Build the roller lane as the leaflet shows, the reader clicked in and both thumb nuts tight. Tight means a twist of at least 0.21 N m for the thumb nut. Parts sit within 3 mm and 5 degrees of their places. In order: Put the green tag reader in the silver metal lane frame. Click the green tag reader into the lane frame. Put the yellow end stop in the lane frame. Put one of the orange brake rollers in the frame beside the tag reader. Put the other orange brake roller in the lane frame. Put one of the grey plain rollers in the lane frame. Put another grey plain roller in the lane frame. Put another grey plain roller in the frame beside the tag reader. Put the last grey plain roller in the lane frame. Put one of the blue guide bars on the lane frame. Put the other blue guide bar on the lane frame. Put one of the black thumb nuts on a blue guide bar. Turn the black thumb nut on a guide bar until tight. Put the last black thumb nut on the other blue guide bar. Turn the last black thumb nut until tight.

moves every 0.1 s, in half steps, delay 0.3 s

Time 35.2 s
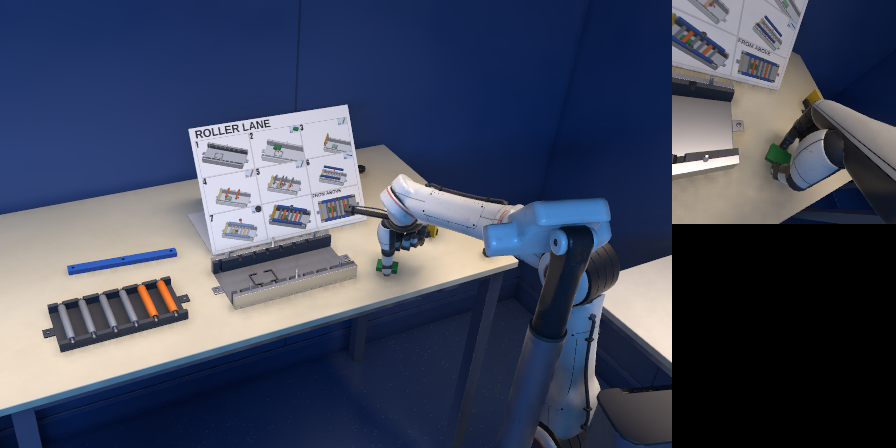C533 R549758607499600501516500599014t521542677i522592678m509562596r486557586l470557577e612675493

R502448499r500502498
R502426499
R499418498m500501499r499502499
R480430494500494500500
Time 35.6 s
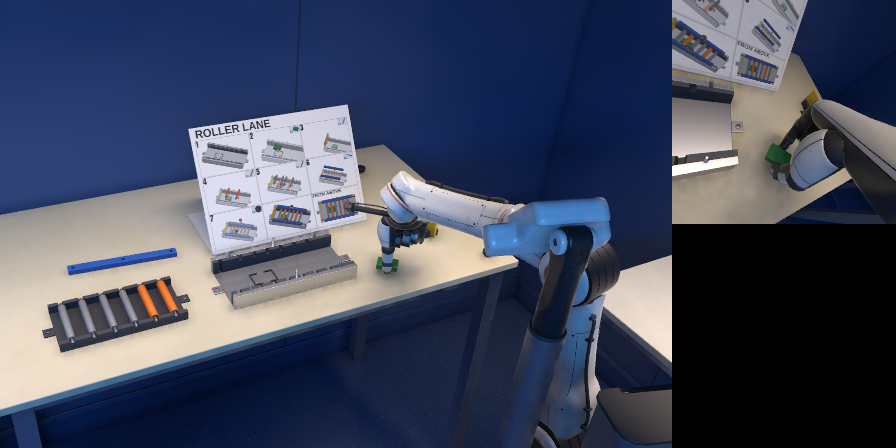C533 R549757606500600500516500599014t521542677i522592678m509562591r486558581l469559573e612675493

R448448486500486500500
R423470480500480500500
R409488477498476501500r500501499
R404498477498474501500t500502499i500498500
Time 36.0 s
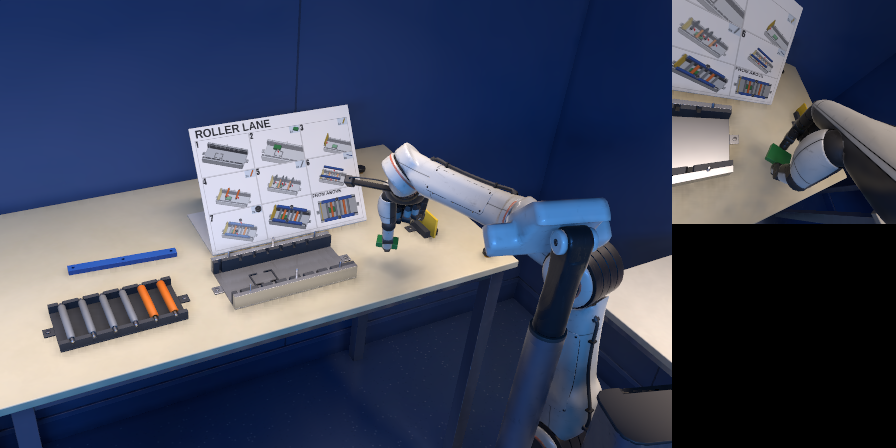C533 R545739605499600501513499599014t521543677i522591678m510564589r486560580l469559572e613674492

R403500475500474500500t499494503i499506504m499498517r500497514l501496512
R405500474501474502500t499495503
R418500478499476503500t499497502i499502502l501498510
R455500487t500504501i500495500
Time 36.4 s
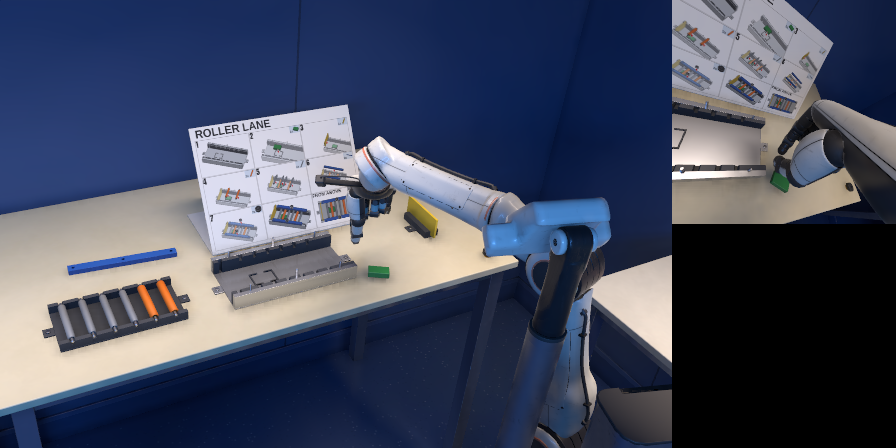C533 R525736601500600500495500600000t522555673i523580675m510563589r486561580l469559573e607675496

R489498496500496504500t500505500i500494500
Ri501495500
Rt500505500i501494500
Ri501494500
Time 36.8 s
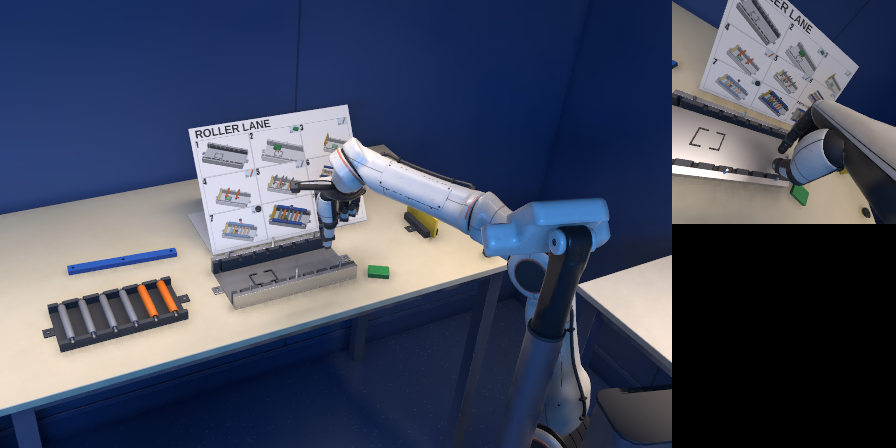C533 R511737597501600500482500598000t521551676i522584678m509561606r486557594l470555584e601677500

R515504500500502500500t500492500i499506500
R538514503500506500500t500485500i498513499
R557522505500510500500t500481500i498520500
R562524507500512500500t500483500i499518500
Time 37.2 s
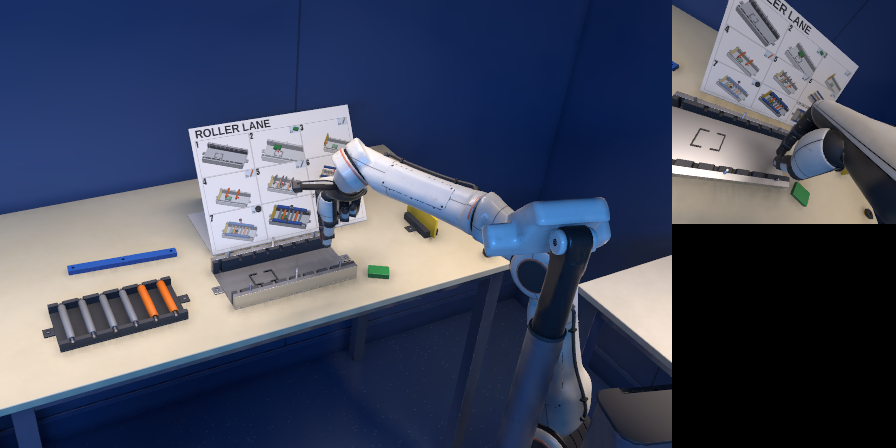C533 R511737597499600500482500598000t521557677i523577679m509561606r486557594l470555585e602677499

R562526507500512500500
R560526506502512499500
R560524506502512499500
R562524505500512500500
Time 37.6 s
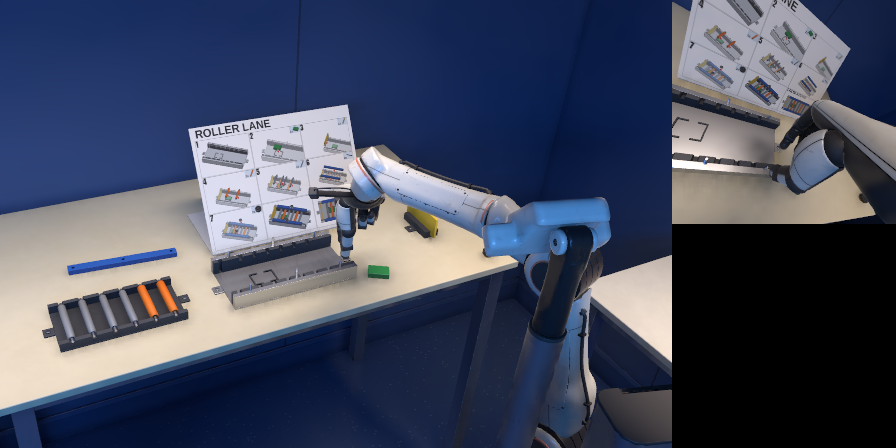C533 R523742599499600500489500599023t521536677i522597678m509562606r486557594l470556585e607676496

R562524505499510498500
R560524506501510497500
R546518506502508499500
R522508501500504500500
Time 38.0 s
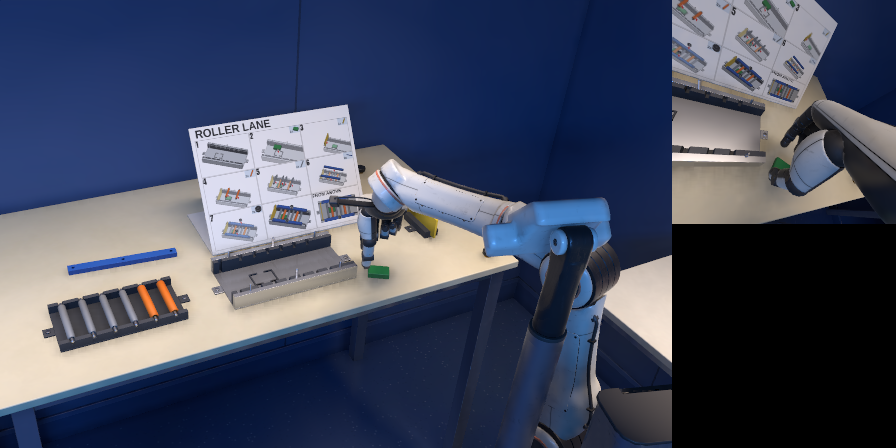C533 R536748600499600500498500600027t521533677i522600678m509562606r486557594l470555585e612674492

R504500500499502498500
hold
hold
R502508499
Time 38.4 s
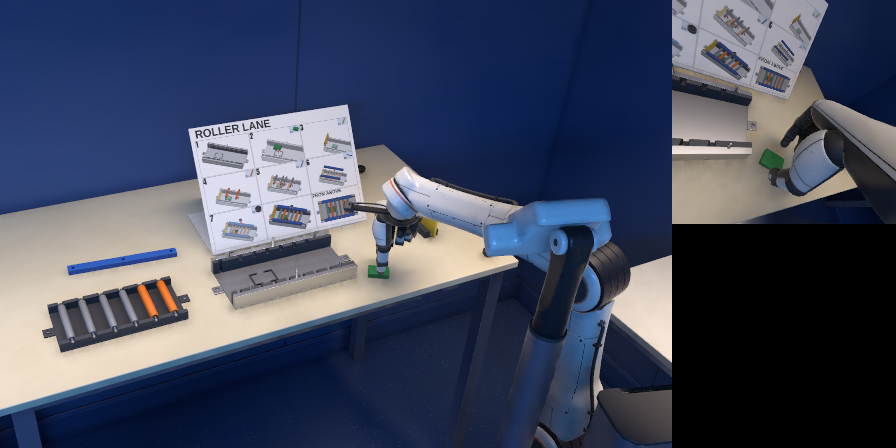C533 R543751601499600500502500600027t521533677i522600678m509562606r486557594l470556585e615674489

R500520500
R500524500
R502522499
R502520499
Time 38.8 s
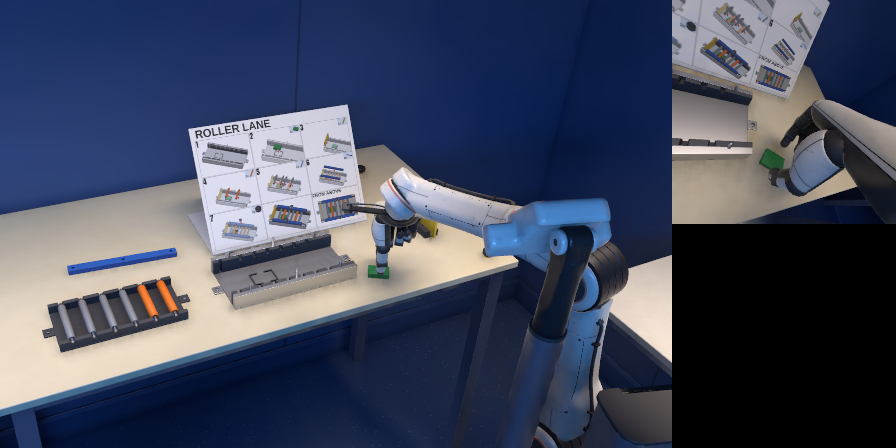C533 R543752601499600500503500600027t521533677i522600678m509562606r486557594l470556585e615674490

R502516499
R502510499
hold
Ri499500500
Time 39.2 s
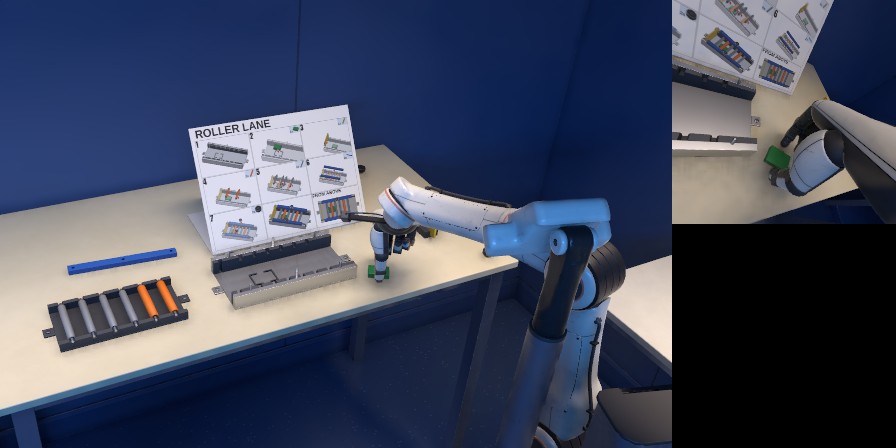C533 R543758601500600500503500600027t521533677i522600678m509562606r486557594l470556585e614674491

hold
Rt500504500i499497500
Rt500505500i500495500
Rt500505500
Rt500505500i500494500
Rt500504500i500494500
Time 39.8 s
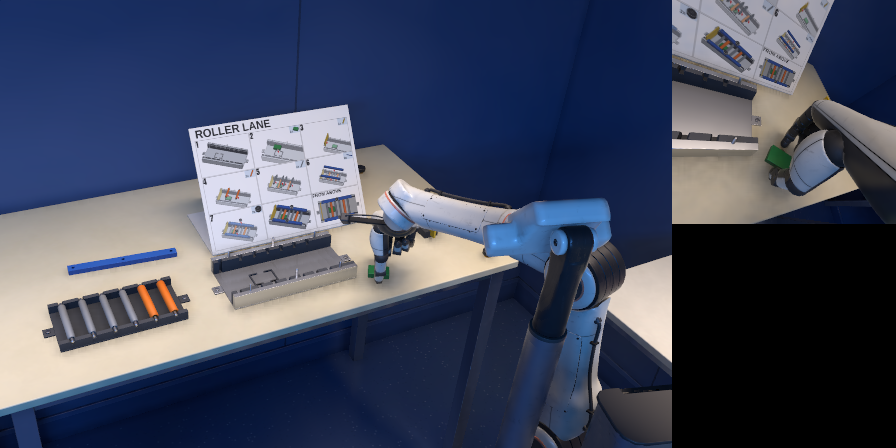C533 R543758601499600501503499600027t521533677i521600678m509562606r486557594l470556585e614674491

Rt500504500i500493500
Rt500504500i500492499
Rt500504500i501492499
Rt500502499i501494498m500501500
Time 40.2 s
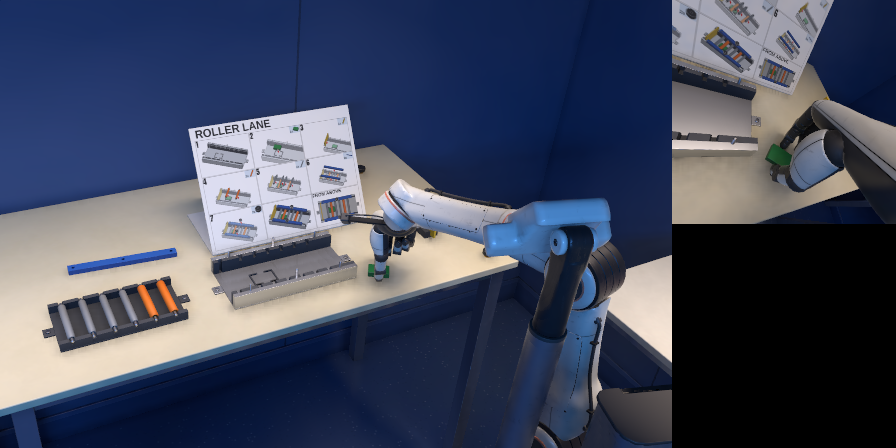C533 R543758601499600501503499600018t521540677i521596679m509561605r486557594l470556585e614674491

Rt500507498i501490498m500501497r500500497l500500497
Rt501512496i502486496m500499495r500500496l501500496
Rt501513497m500500495r500500496l501501496
Rm500500495r500500496l501501496
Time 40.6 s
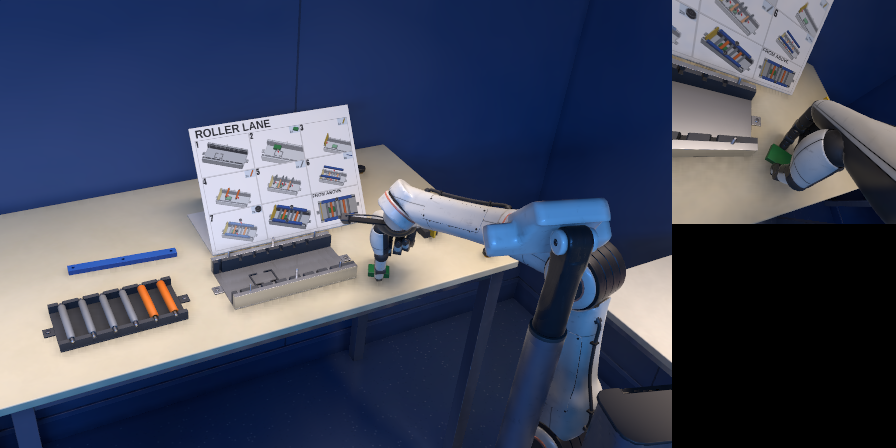C533 R543758601499600501503499600015t522541677i522593679m509561605r486557594l470556585e614674491

Ri501487497m500500495r500500496l501501496
Rm500500496r500501496
Rm500500496r500501496l500501497
Rm500500496r500501496l500501497
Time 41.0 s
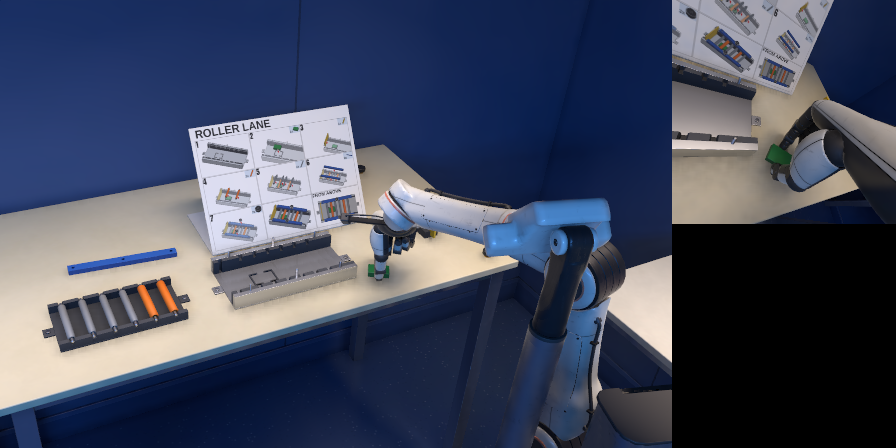C533 R543758601500600501503499600014t521542676i522592678m509562599r486557588l470556579e614674491

Rm500500496r500501496l500501497
R504496498m500500496r500501496l500501497
R504486498
R502460499m500502498r499502498l500501499
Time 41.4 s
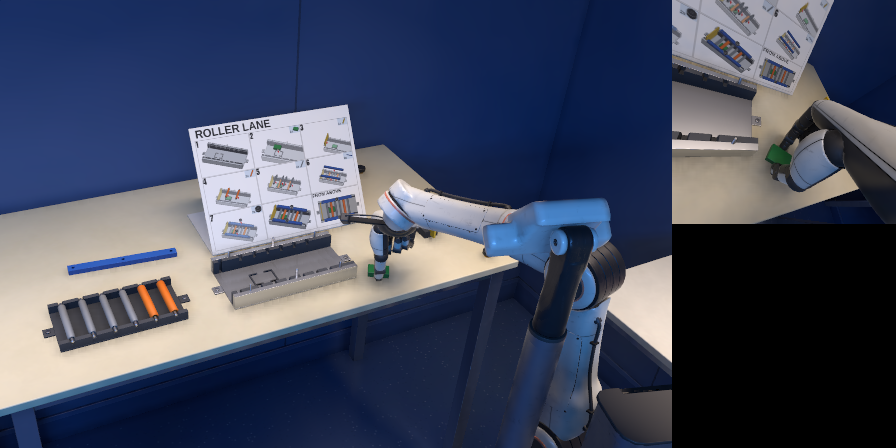C533 R543758601499600501503499600014t521542676i521592678m509562593r486558583l470558575e614674491

R502434499
R497418499500498500500
R488420497499496498500
R458438490499490498500
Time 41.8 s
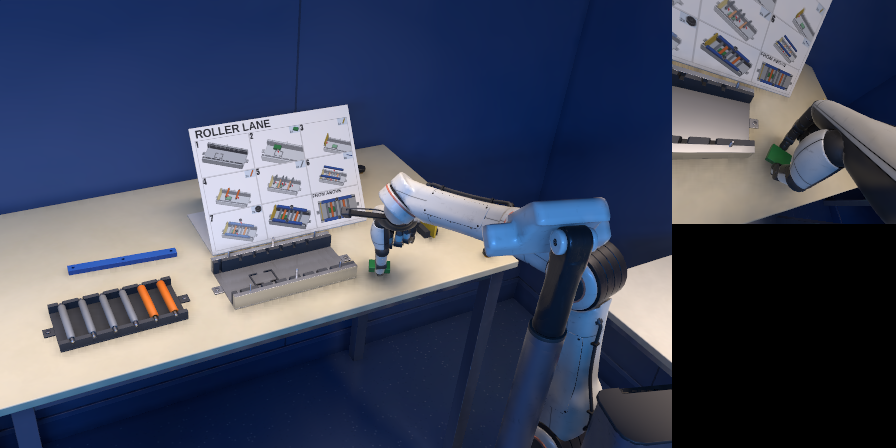C533 R543752601499600501503499600015t521542676i521592678m509563590r486560580l469559573e614674490

R425460485500482500500
R407484483500478500500
R401496481498478501500
R396500479499476503500
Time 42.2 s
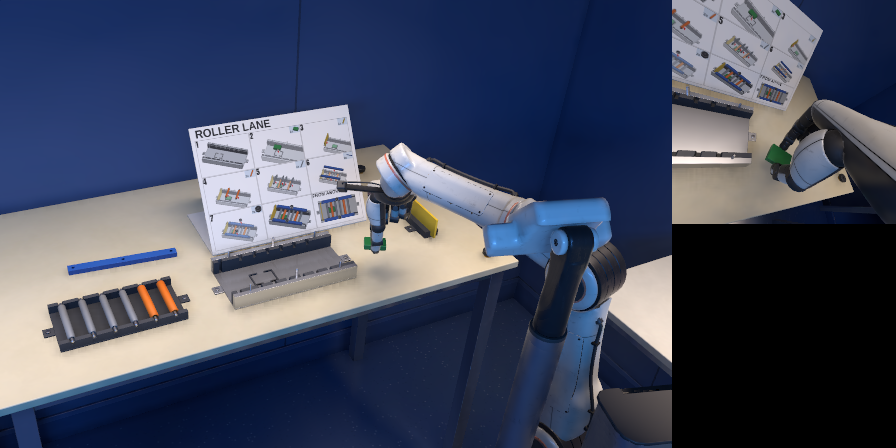C533 R537737600500600501497499600015t521542676i521592678m509564589r485560580l469559572e614674490

R396500479499476503500
R399498480499476503500
R399500480499476503500
R399498480502476504500
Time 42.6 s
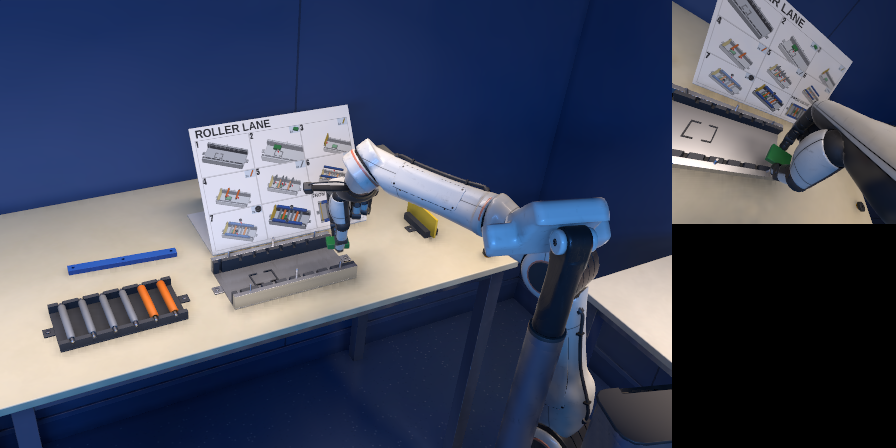C533 R515736596501600500480500598015t521542676i521592678m509564589r485560580l469559573e606676496

R401500479502476504500
R409508482500478504500
R424522486500482504500
R451536489500490504500
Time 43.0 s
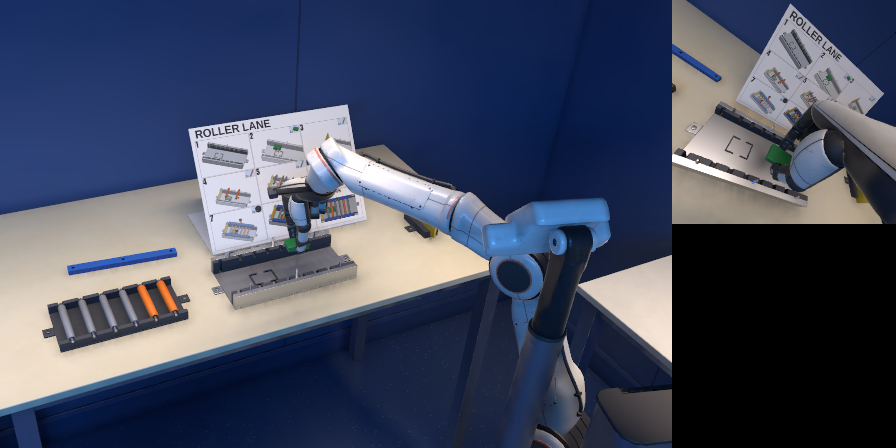C533 R492736592501600500463500593015t521542676i521592678m509564589r485560580l469559573e594680503

R475546494500494504500
R492550497
R500548500
R502528499
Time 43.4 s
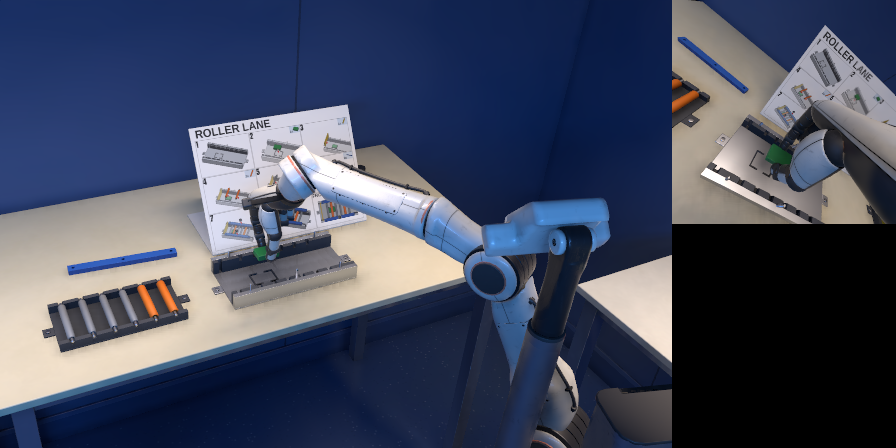C533 R477742589501600500453500588015t521542676i521592678m509564589r485560580l469559573e585684507

R504508498
hold
hold
R502496499
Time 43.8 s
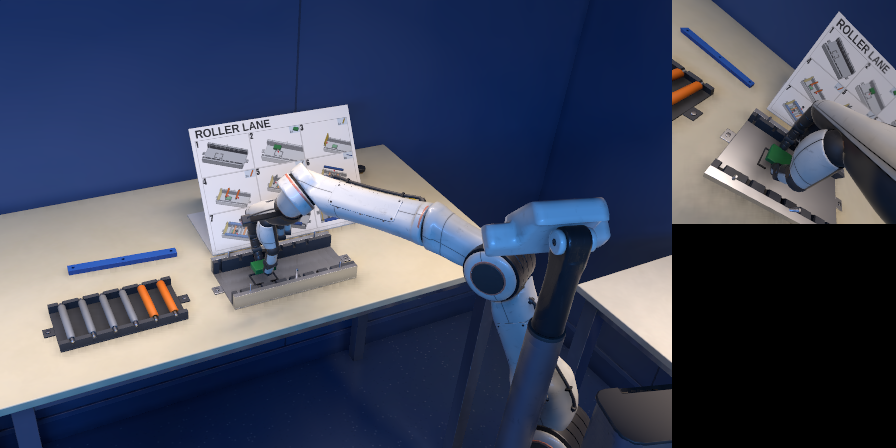C533 R476750589500600500452500588015t521542676i521592678m509564589r485560580l469559573e584684507

hold
R502496499
R502496499
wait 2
R502506499
R504516498500498500500
R504520498
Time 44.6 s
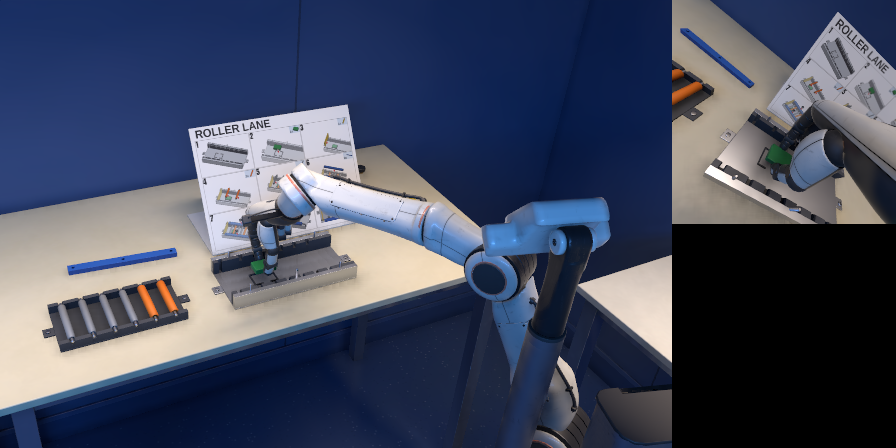C533 R477750589499600500452500588015t521542676i521592678m509564589r485560580l469559573e585684507

R504516498
R502510499
R502506499
R504506498
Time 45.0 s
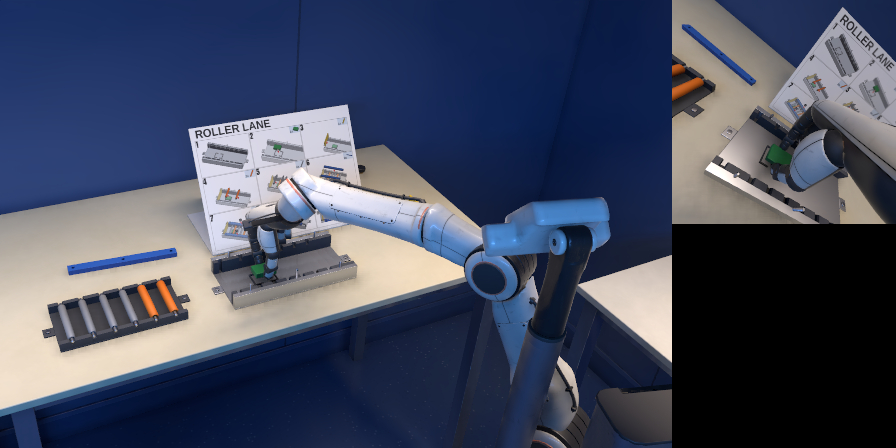C533 R477754589500600500451500587015t521542676i521592678m509564589r485560580l469559573e585684507

R504506498
R502502499
hold
hold
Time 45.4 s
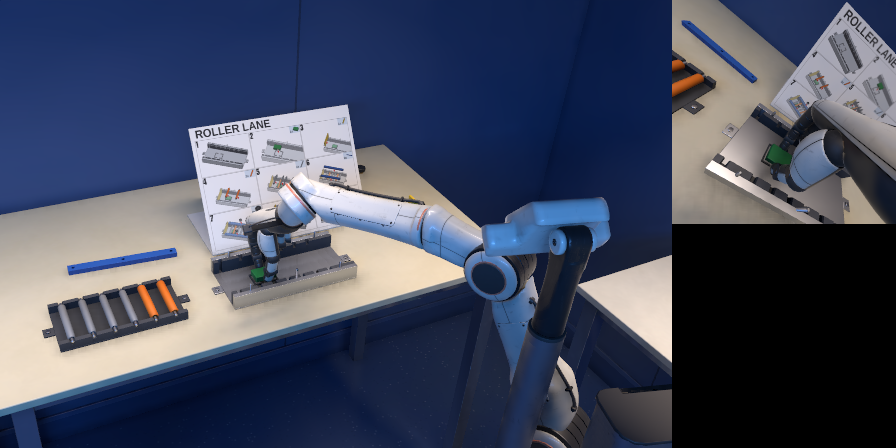C533 R477756589499600500451500587015t521542676i521592678m509564589r485560580l469559573e585684507

Rt501510498i502490498
Rt500503499i500497499
Rt500499500i500501500
Rt500498500
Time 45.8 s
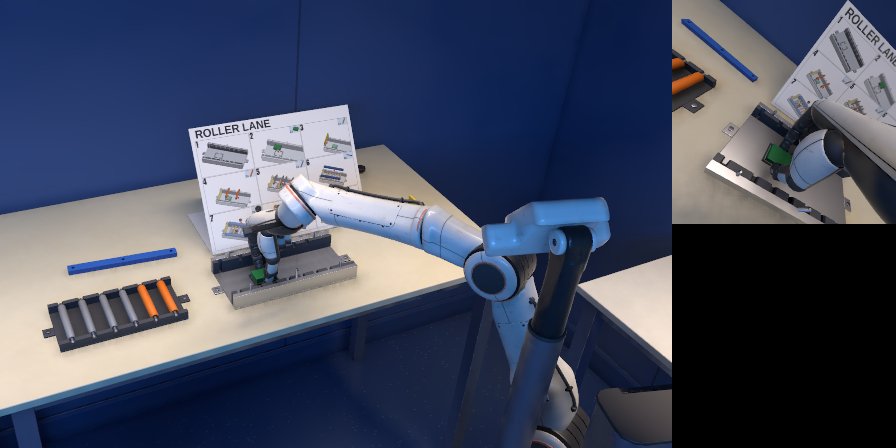C533 R477757589499600500451500587015t521542676i521592678m509564589r485560580l469559573e585684507

Rt500498500i500502500
Rt500498500i500502500
Rt500496500i500504500
Rt500498500m500500503r500499502l500499502
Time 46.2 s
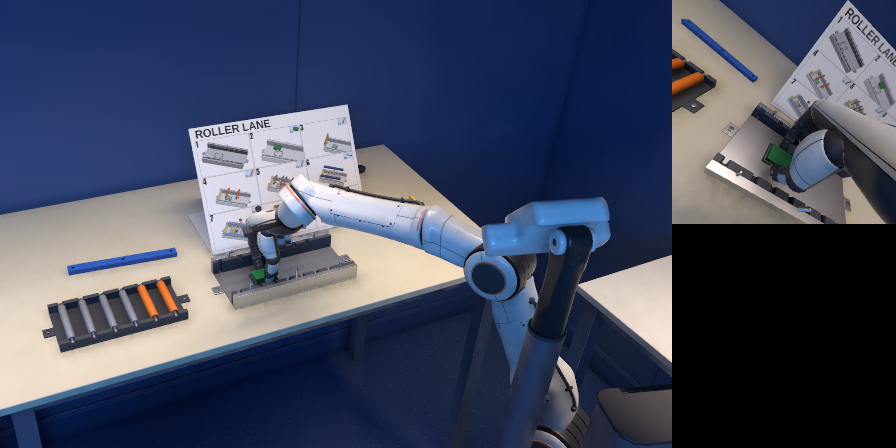C533 R477757589499600500451500587018t521540677i521593679m509564590r485560580l469559573e585684507

Rm500501506r501496505l500499504
Ri500500499m500497511r500498508l500498504
R502496499m500498509r500499505l501498508
R503486501m499501505r500500503
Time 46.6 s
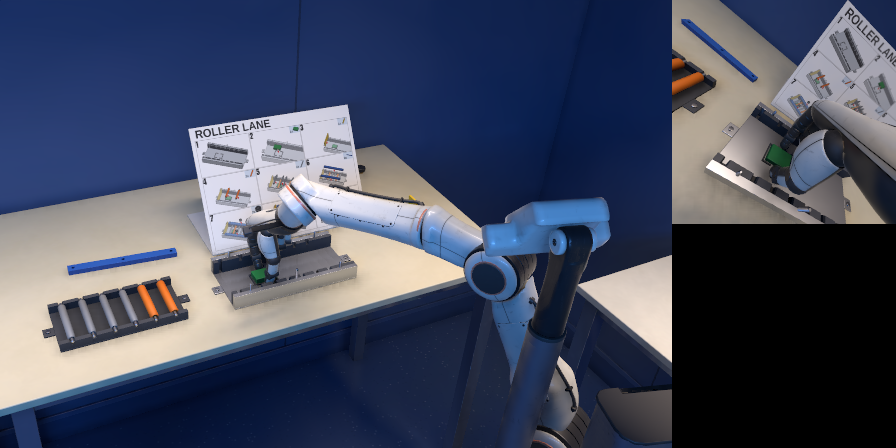C533 R477757589499600500451500587023t521536677i521597679m509564590r485560580l469559573e585684507

R503474501i500499500m500500503r500500503l501500504
R503468501500502500500m500500503l501500502
R503470501m500500503r500500503l501500502
R503482501m500500503r500500503
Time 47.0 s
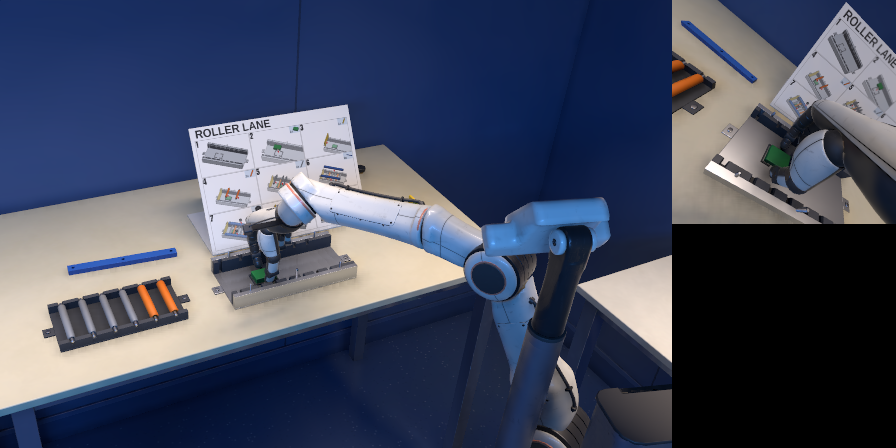C533 R477756589499600500451500587022t521537677i521598678m509562601r486557588l469556581e585684507

Rr500500503l500499501
Rr500500503l500499501
hold
Rt500503500i500498500
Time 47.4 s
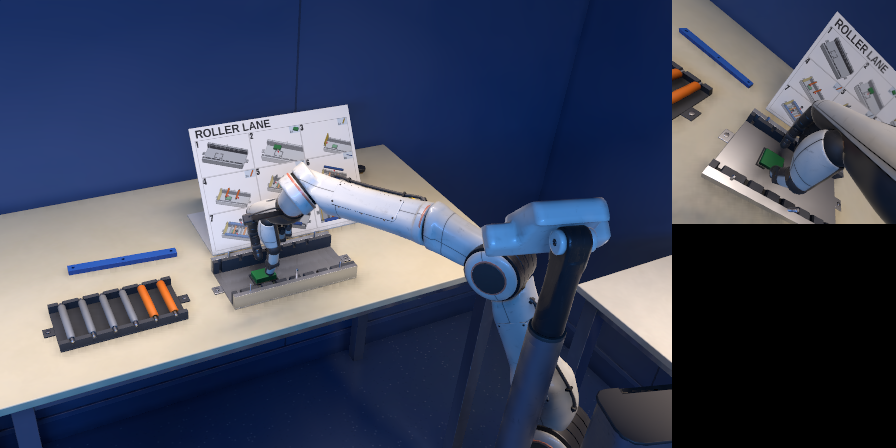C533 R477750590499600500452500588022t521537677i522597678m509562604r486557592l470556584e585684507

Rt500505500i500496500
Ri500496500
Rt500504500i500496500
Rt500504500i500496500
Ri500496500
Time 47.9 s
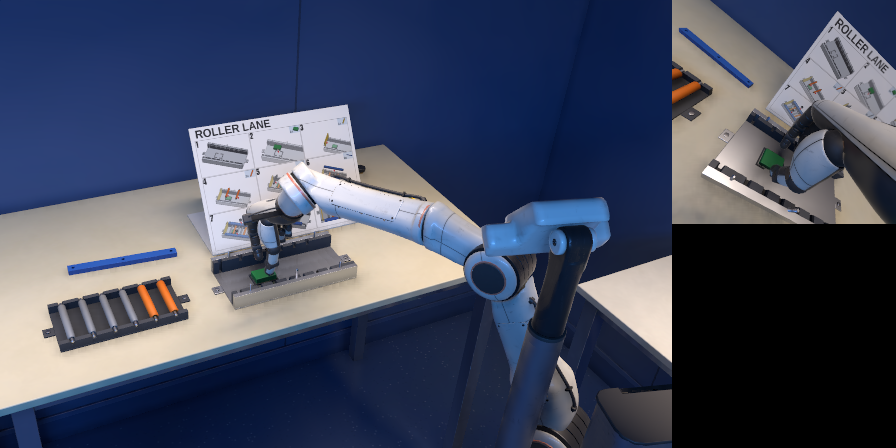C533 R477750590500600500452500588018t521539677i522596678m509562605r486557594l469555585e585684507

Rt500504500i500495500
Rt500504500i500495500
Rt500504500i500495500
Rt500504500i501495500
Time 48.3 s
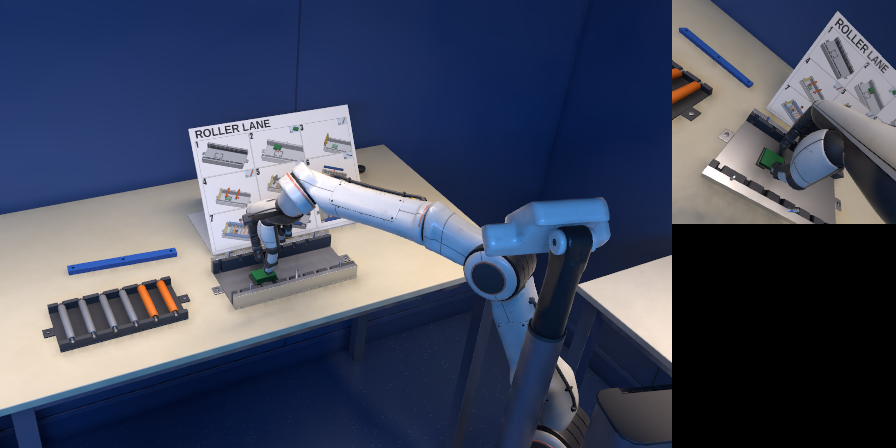C533 R477750590500600500452500588011t521544677i522591678m509562605r486557594l469555585e585684507

Rt500504500i501495500
Rt500504500i501495500
Rt500504500i500495500
Rt500504500i500495500
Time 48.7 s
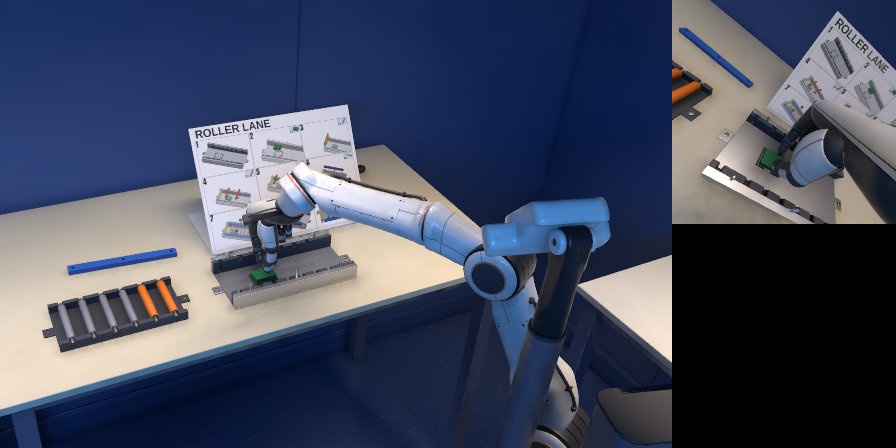C533 R477750590500600500452500588004t522548677i522585678m509562605r486557594l469555585e585684507

Rt499504500i500495500
Rt500504500i501495500
R502500499t500504500
R502508499t500502499i500496499r500500499
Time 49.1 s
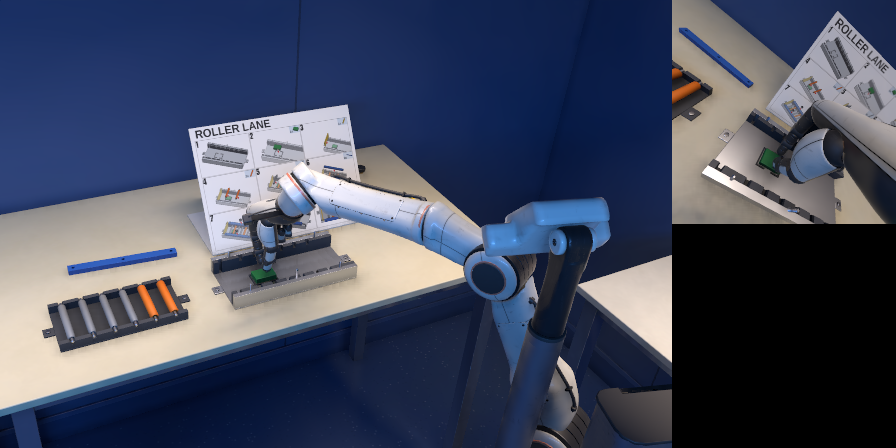C533 R477750590500600500452500588000t522554677i523579678m509562605r486557594l469555585e585684507

R501516497t500508497i501491497m500500497r500500497l501500498
R501516497t500505498i501494498m500499495r500500496l501501496
R502514499r500500496
R504512498m500500496r500500496l501501496
